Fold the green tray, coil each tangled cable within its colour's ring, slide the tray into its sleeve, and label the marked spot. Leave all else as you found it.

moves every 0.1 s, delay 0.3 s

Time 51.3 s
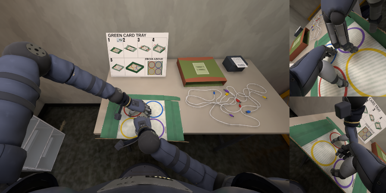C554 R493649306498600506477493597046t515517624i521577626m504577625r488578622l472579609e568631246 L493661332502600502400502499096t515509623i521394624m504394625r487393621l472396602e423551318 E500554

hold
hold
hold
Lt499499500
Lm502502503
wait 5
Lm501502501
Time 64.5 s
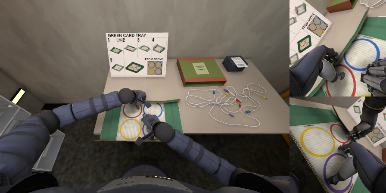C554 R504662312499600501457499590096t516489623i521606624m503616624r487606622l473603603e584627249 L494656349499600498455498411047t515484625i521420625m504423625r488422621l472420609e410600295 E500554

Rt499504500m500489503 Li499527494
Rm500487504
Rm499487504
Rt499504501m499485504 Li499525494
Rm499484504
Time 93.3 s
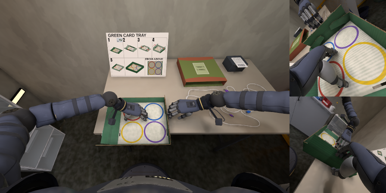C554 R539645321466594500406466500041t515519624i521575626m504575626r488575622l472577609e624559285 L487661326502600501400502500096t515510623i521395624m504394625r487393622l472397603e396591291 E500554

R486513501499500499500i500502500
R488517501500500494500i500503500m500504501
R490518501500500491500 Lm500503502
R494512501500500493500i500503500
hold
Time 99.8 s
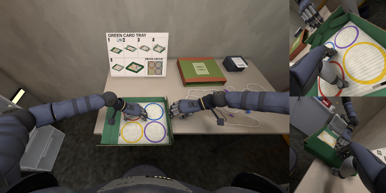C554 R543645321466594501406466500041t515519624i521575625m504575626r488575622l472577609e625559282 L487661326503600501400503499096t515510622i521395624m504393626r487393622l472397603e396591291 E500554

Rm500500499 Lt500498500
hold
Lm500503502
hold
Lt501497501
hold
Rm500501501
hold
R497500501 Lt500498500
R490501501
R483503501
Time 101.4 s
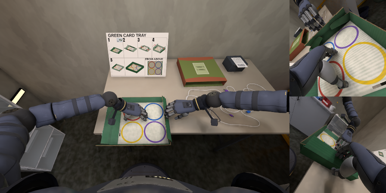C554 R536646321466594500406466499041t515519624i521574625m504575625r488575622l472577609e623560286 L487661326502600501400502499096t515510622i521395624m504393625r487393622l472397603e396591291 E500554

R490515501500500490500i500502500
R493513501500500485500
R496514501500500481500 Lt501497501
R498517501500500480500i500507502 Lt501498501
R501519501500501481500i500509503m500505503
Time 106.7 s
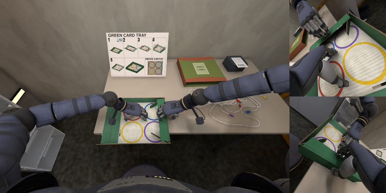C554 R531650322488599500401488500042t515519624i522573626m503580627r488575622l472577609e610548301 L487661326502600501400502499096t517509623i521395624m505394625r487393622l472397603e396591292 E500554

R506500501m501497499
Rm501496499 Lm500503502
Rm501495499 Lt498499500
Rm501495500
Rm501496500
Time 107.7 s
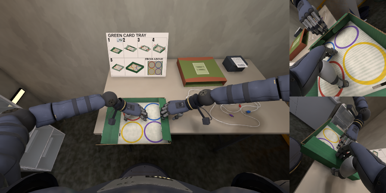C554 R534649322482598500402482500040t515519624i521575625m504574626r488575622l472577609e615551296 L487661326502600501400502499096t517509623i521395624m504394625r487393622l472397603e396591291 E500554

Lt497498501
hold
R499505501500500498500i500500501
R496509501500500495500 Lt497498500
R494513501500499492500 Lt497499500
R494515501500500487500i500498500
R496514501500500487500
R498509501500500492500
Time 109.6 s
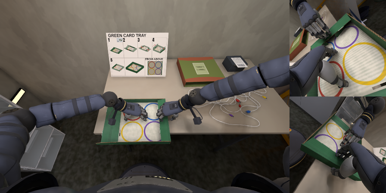C554 R531652322498600501400498500042t515519624i521576625m504576625r488575622l472577609e602543306 L487661326502600501400502499096t516509623i521395624m504394625r487393622l472397603e396591292 E500554

R503506500i500495499
Ri500495499
Ri500496499
Ri500497500m500500503 Lm501502501
Ri500497500
hold
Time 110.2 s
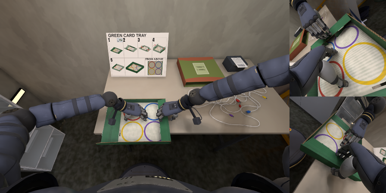C554 R531652322499600501400499500041t515519624i521576625m504574624r488575622l472577609e602543307 L487661326502600501400502499096t516509623i521395624m504394626r487393622l472397603e396591292 E500554

Rm501501502
Ri500501500m501501502
hold
hold
Rm500502502
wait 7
Lm501502501
Rm500502502
hold
hold
Rm500503502
Rm500503503
hold
hold
hold
hold
hold
hold
R506507501
R510507501
R512508501 Lt497499500
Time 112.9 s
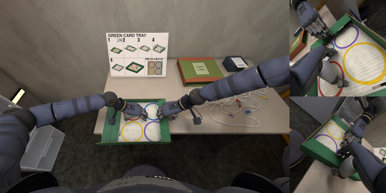C554 R531652322499600501400499500041t515519624i521575625m504574625r488575622l472577609e602543307 L487661326502600501400502499096t516509623i521395624m504393625r487393622l472397603e396591292 E500554

R512508500m501500501
R512508501m501496500e505503497
R512508501m501493499 Lm502503502
R510508500m500489499
Ri499496500m500486498
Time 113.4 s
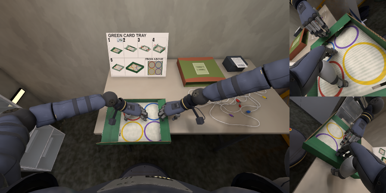C554 R534652322498600501400498500046t515519624i521576625m504584627r488575622l472577609e605543305 L487661326502600501400502499096t515509623i521395624m504393625r487393622l472397603e396591292 E500554

Rm500485498 Lt498499500
Ri500494500m501483498
Rm501482497 Lm501505502
Ri500494500m501481497
Rm500483496 Lt499500500m500506501
Ri500494499
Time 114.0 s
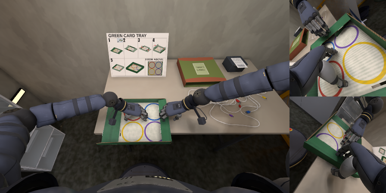C554 R536652322498600501400498500044t515519624i521576626m504580626r488575622l472577609e607545303 L488662326502600501400502499096t515508623i521395624m505392625r487393622l472397603e397591292 E500554

Rm500484497 Lm500507501
hold
Lt500499500
Rm501490498 Lm501507502
Rm501490498 Lm501508502
Rm501491499
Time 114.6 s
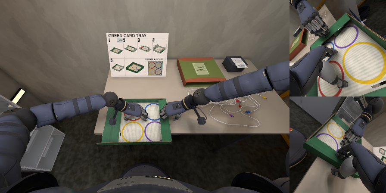C554 R535652322498600501400498499039t515519624i521574625m504573624r488575622l472577609e607544303 L488662326502600501400502499096t515509623i521395624m504392625r487393622l472397603e397591292 E500554

hold
Lt500499501m500509503
R507509501m500492499
Ri500497499m500493500
Lt501499500
Lm501509502
Rm500494500
Ri500499500
Ri500500501m500494501 Lt501499500m500510502
Rm500495501
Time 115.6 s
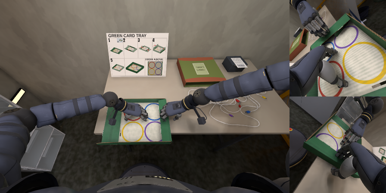C554 R535652322498600501400498499039t515519624i521573625m504573625r488575622l472577609e607544304 L488662326502600502400502499096t515509623i521395624m504393625r487393622l472397603e397592292 E500554

Ri500501501
hold
Rm500495501
Ri500501500 Lm500510502
Ri500502500
Rm499496501 Lt502499501
Lm500511502
Lt502498501
R506508502 Lt502499500
R506507502
R506506502m500496501
R506506502
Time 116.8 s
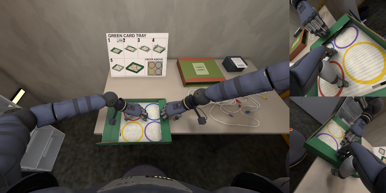C554 R536652322498600501400498499040t515519624i521575625m503574625r488575622l472577609e607544303 L488662326502600502400502500096t515509623i521395624m504393625r487393622l472397603e397592292 E500554

hold
Rm501495499
hold
hold
R504506501m500494499
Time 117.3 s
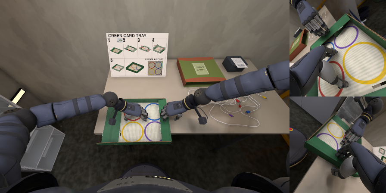C554 R536651322498600501400498499041t515519624i521575625m504576626r488575622l472577609e607543303 L488662326502600502400502500096t515510622i521395624m504393625r487393622l472397603e397592292 E500554

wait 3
Rm500494500
hold
Rm500493500
Rm500493499
R501507501e496502503 Lm500511501
R498509501500500497500e492502506
R496510501499500495500m500494500e489502508
R495511501499501494500e484501511
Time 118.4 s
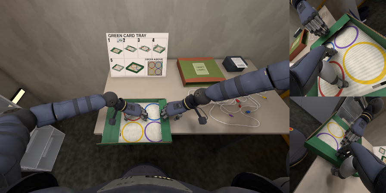C554 R536652322499600501400499499041t515519624i521575625m504576625r488575622l472577609e607543303 L488662326502600501400502500096t515510622i521395624m504393625r487393622l472397603e397592292 E500554

R495512501499501493500m500499502e482499512
R495513501499500492500m500503503e481501512 Lm501511503
R498512501499500493500m500508505e485503509
Rm499512507e492502505
Rm499517509
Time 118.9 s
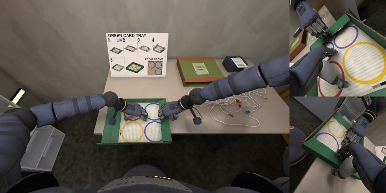C554 R532653322506600501400506500035t515519624i521575625m504564621r488575622l472577609e600543308 L488661326502600501400502500096t515510622i521395624m504393624r487393622l472397603e397592292 E500554

Rm499520509
Rm499522509
Rm499519506
Rm500511502
R502504501m500500499
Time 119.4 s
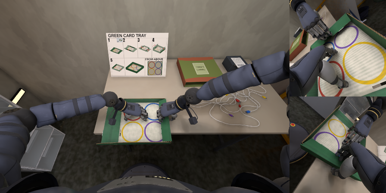C554 R532654322510600501400510500040t515519624i521575625m504572625r488575622l472577609e598542309 L488661326502600502400502500096t515510622i521395624m504393625r487393622l472397603e396591292 E500554

Rm501491497
Rm500490497 Lm499512503
Ri500499500m500493498
Rm500495499
Rm500495499
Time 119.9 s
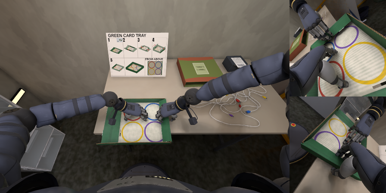C554 R532655322510600500400510500045t515519624i521575625m504582627r488575622l472577609e598543309 L488661326502600502400502500096t516510622i521395624m505393625r487393622l472397603e396591292 E500554

Rm500494499
Lt501498500m500511502
Rm501493499
hold
Lt501497501
Rm500493498
Rm500492498
Lm499512501
Lt501498501
Ri500501500m500492499
Lt501498500
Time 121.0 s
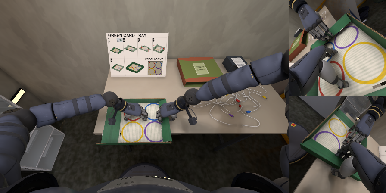C554 R531655322510600500400510500042t515519624i521574625m504576625r488575622l472577609e598543309 L488661326503600501400503500096t516510622i521395624m504394626r487393622l472397603e396591292 E500554

Rm500491499 Lm500511502
hold
Lt501497501
hold
Rm501491498
Lm500511503
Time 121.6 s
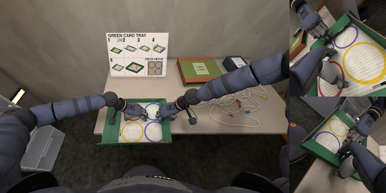C554 R531655321510600500400510500042t515519624i521575625m504576626r488575622l472577609e598543309 L488661326502600501400502500096t515510622i521395624m504394625r487393622l472397603e396591292 E500554

hold
Lt501498500
R503504500499500498500t500504500i500495500m500491499r500495500l500496500e496500502
R501504500499500493500m500494500e488499506
R499505500499500487500t500504500i500495500r500494500l500496500e480495510 Lt501498501
R497507501500501486500t500504500i500495500m500500499r500495500l500496500e472494513 Lm500512502
R497509501500501486500m500501500l500496500e472497512
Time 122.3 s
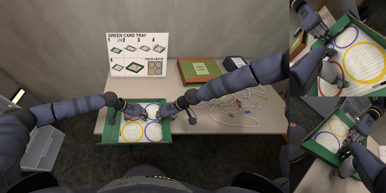C554 R531655322511599500401511499038t515521624i521573625m504574625r488573622l472575609e596542310 L488661326503600501400503500096t516510622i521395624m504393625r487393622l472397603e396591292 E500554

R499511501500500490500t500504499m500499500r500497500l500495500e481504508
R501512501t501507499i500499500e495510503 Lt501498500
R502509502t501508499i500498500m500496500r500498500
R503506502m500498500
hold
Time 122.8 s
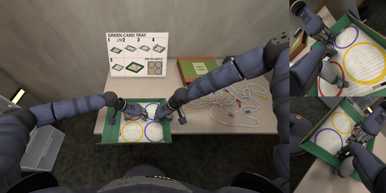C554 R530657321530595500405530500032t515522624i521567625m504572625r488566622l472568610e587542314 L488661326503600501400503500096t516510623i521395624m504394625r487393622l472397603e396591292 E500554

Rt500508499r500499499 Lt501497501
Lm500511502
Rt500510498i500499500m500499500
Rt500511497i500498499m500499499 Lt502498501
Rt501514497i500495499m500496499l500497500 Lm500510503
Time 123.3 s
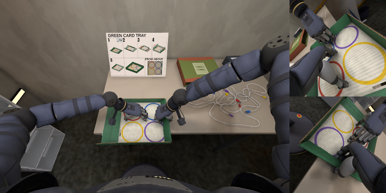C554 R530659322530595500405530500028t515524624i521565625m504569625r488565622l472567610e587543314 L488661326503600501400503500096t516510622i521395624m504394625r487393622l472397603e396591292 E500554

Rt501515496 Lt502498500
Rt501515496i500494499m500497500
R500503501t501516496i500494499 Lm499510502
Rt501517495i500493498m500497499 Lt501498501m499510502
Rt501518495r500499500
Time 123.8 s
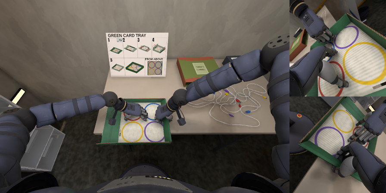C554 R530659322530595500405530500025t515526624i521564624m504567624r488564621l472565610e587543314 L488661326503600502400503500096t516510623i521395624m504394626r487393622l472397603e396591292 E500554

Rt501519495i499493498m500497499
Rt502520494i499492498
Rt502521494m500496499r500499500 Lt502498500
Rt502522493i500491497m500496498 Lm499509502
Rt502521494i500492498r500499500
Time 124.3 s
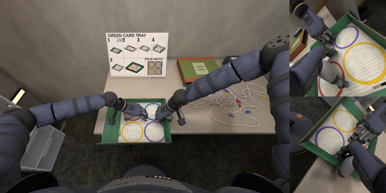C554 R530659321531595500405531500023t515527624i521563624m504566625r488563621l472564609e586543314 L488661326503600501400503500096t516510623i521395624m504394626r487393622l472397603e396591292 E500554

Rt502518495i500493498
Rt501516496i500494499m500497499
Rt501514497i500496499 Lm499509501
Rt501512497i500497499m500498499
Rt501510498i500498499m500499499 Lm500508501
Rt501508498i500499500
Rr500501500
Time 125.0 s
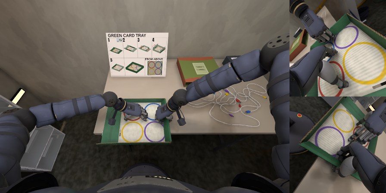C554 R530659321531595500405531500023t515527624i521563625m504566625r488562621l472564609e586543314 L487661326503600501400503500096t516510622i521395624m504394625r487393622l472397603e396591292 E500554

Rt501512497i500497499
Rt501515496i500495499m500498499r500500501 Lm500509503
Rt501518495i500494498m501497499r500499500
Rt502520494i500493498m501496499 Lt501498501
Rt502520494r500498499
Rt502520494i499493498l500499500
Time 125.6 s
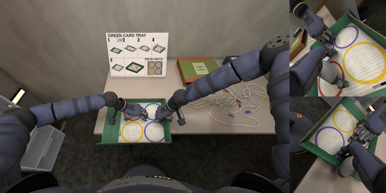C554 R530659321531595500405531500023t515526624i521563624m504566624r488563621l472564609e586543314 L487661326502600501400502500096t516509622i521395624m504394625r487393622l472397603e396591292 E500554

Rt501519495 Lm499508502
Rt503529490i499488496m500493497r500498500 Lt501499500
R501502502500500501500t505539483i499482494m500490496r500496499e506505498
R503502502500500502500t505539482i500481493e513510495
R504503502500501502500t505540481i500479492m500488495r501495499l500499500e515511494 Lt501498500
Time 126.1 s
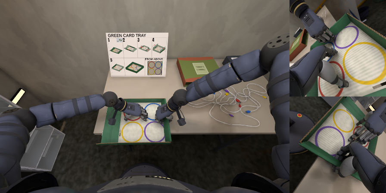C554 R530659321531595500405531500022t515528624i521563624m505565624r488562621l472563609e586544314 L487661326502600501400502500096t516509623i521395624m504394625r487393622l472397603e396591292 E500554

R504503502500501502500i499478491m500486494r501494498e512507495
Rt505539481i498477491e507504497 Lt501498501
Rt505539480i499476490m500485493
hold
Rt506539480i500477490r500494498
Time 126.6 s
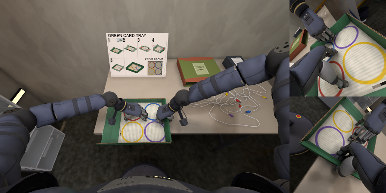C554 R531660321527596501404527500018t515531623i520563625m504566625r488563621l472563609e593547312 L487662326502600501400502500096t516509622i521395624m504393625r487393622l472397603e396592292 E500554

Rt506539479 Lt501499500
Rt506541477i497477490m501488495r500496499l500497500
Rt507541477i500477490r501496499 Lm499507502
Rt507540477i500477490m501489496r501495499l500497500
Rt507540476i499477489
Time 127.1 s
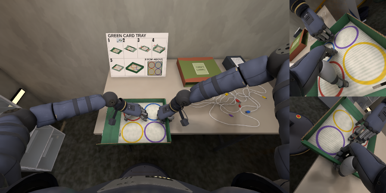C554 R532660321527596501404527500008t515536622i520558623m504559622r488558620l472562609e593547312 L487662326502600501400502500096t516510623i521395624m504394625r487393622l472397603e396592292 E500554

Rt507541474i500477488
R498503502t508543473i500476487m500490495r500495498
Rt508543472
Rt508544471r500495498 Lm500506502
hold
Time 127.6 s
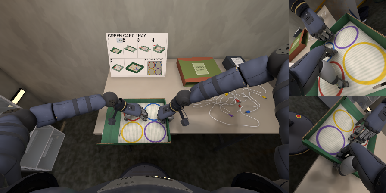C554 R532660322527596501404527500004t515537622i521556624m505556622r488556620l472559609e593547312 L487662326502600501400502500096t516510622i521395624m504394625r487393622l472397603e396592292 E500554

hold
hold
hold
hold
hold
hold
hold
Lm499505502
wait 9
Ri499475486r501494498
hold
hold
Lm500504502
R498503502499500500500t506538479i499480490m500492496r500495498
R499503502499500503500t502516495i500492497m500497499r500498499
R500503501500500506500t500499500i500501500m500501500r500501500l500501500e517511492
R501503501500501505500t500498500i499502500m500503500r500502500l500502500 Lt501499500
Rt500498499i499504500m500504500r500504500l500504500
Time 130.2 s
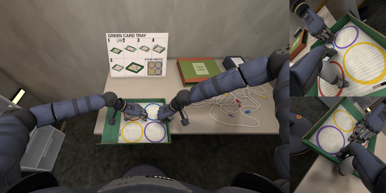C554 R532660322525597500403525499005t515536622i521556624m504556622r488555620l472559609e594548311 L487662326502600501400502500096t516509623i521395624m504394625r487393622l472397603e396591292 E500554

Rt500498499i500504500m500505500r500505500l500505500 Lm499505502
R500501502500500500500t500491501i500510501m500509502r500511501l499511500
Rt500491501r500510501l500509500
Rt500494502i500507501m500506502
Rl501502500
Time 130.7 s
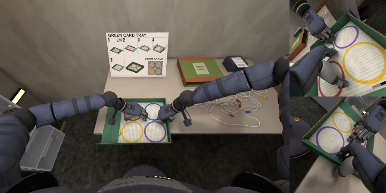C554 R532660321521598500402521500014t515532622i521560624m504561622r488560620l472564610e598550309 L487661326502600501400502500096t516509622i521395624m504393625r487393622l472397603e396591291 E500554

Rr500501500
Ri501502500
Lm499506501
hold
Ri500502501
R500495501500500502500
R501485501500500505500e520503487
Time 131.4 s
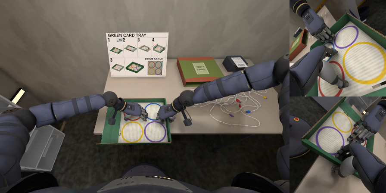C554 R532660321521598500402521500029t515524624i521569625m504569625r488569621l472572610e598550309 L487661326502600501400502500096t516509622i521395624m504393625r487393622l472397603e396591292 E500554

R502476501500500508500i500499500e533508477 Lm499506502
R503473501499500512500e539512470
R503478501499500517500e540525463
R504490502499499523500e539542455
R507499503499499527500e531551452
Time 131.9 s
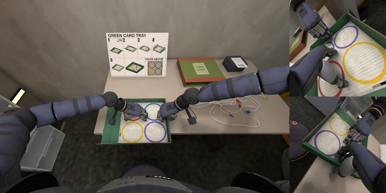C554 R532653321512599501401512500030t515524624i521570626m504569625r488569621l472572610e606552303 L487662326502600501400502500096t516509622i521395624m504393625r487393622l472397603e396592292 E500554

R509504504499500531500e521550454 Lm500506503
R509505504499501533500
R508506505500501535500
R507506505500500537500 Lm499506502
R506506504500501533500
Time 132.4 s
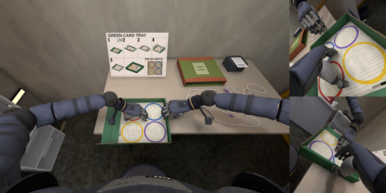C554 R534648322466594499406466499030t515524624i521569626m504569625r488569621l472572610e623571282 L487661326502600501400502500096t516509622i521395624m504393625r487393622l472397603e396591292 E500554

R504505504500501526500
R501504502500500516500
hold
R499501501499500501500
R500501501
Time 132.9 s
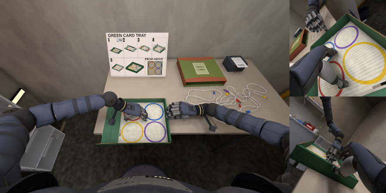C554 R536649324421561500439421499030t515524624i521569626m504569625r488569621l472572610e617594271 L487661326503600501400503500096t516509622i521395624m504394626r487393622l472397603e396591291 E500554

hold
hold
Lm499506501
hold
hold
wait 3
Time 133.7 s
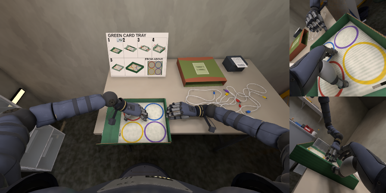C554 R536649324420560500440420500030t515524624i521569626m504569625r488569621l472572610e617594271 L487661326502600501400502500096t516509622i521395624m504393625r487393622l472397603e396591292 E500554

R499504501t500505500i500494500m500494501r500493500l500493500
R499508501m500491501r500490500l500490500
R500511501t500505500i500493500m500495500r500496500l500495500 Lt500499500
R500512501t500505500i500494500m500496500r500496500l500496500 Lm500506503
R500513501t500504500
R500513502t500502500m500499500
R500512502t501506498i499494498m500497499r500493500l501493500 Lm499507502
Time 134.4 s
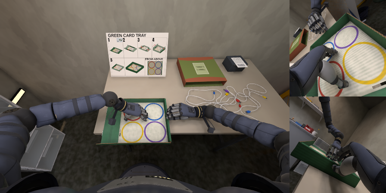C554 R535652323420560500440420500016t515530624i521561626m504561626r488562621l472564610e615596272 L487661326502600501400502500096t516509622i521395624m504393625r487393622l472397603e396591292 E500554

R500512501t500502500i499497499m499497499r499500500l501500500
R501513501i499495498m499495498r500499500
R501515501t500504499i500491498m500495498r500498499l500497499
Rt501512496i500486496m501492497r501497499 Lm500507502
R501512501t502516494i499483495m501491496r501497499
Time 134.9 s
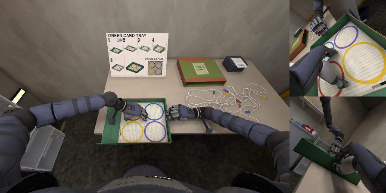C554 R535655324419559501441419499014t515535624i521564627m504564627r487561622l473560610e613598273 L488661326502600502400503500096t515509622i521395624m503393625r487393622l472397603e396591292 E500554

Rt501513495i499484495r501498499
Rt501511496i499485495r500498500 Lm501507502
Ri499484495m500491497r500499500
Rt501512495m500490496 Lt501499501
Rt502514494i499482494
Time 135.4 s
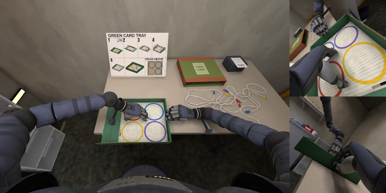C554 R535656324419559501441419499011t515539622i521565627m504566627r488565621l472556609e613599273 L488661326502600502400502499096t516509622i521395624m504393626r487393622l472397603e396591292 E500554

Lt501499500m500507501
R501507501t502515494i499481494m501489496
R500501501t502516493i498479493m501488495
R500494501t502516493
R500487501499500498500i498481493m500489496
R500481501500500498500t502515494i499483495m500491497r500498500
R498478501500500497500t501509497i500493498r500499500
R497481501500500497500t500488504i501505501m500504502r500497500l500505500 Lm500508503
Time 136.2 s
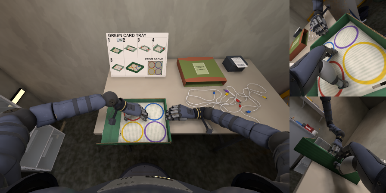C554 R535654324421561500439421500006t515540622i521561626m504562625r488564621l472556609e615596272 L488661326502600501400502500096t516509622i521395624m504393625r487393622l472397603e396591292 E500554

R499490501499500498500t500488505l500506500
hold
Rm500501501
hold
hold
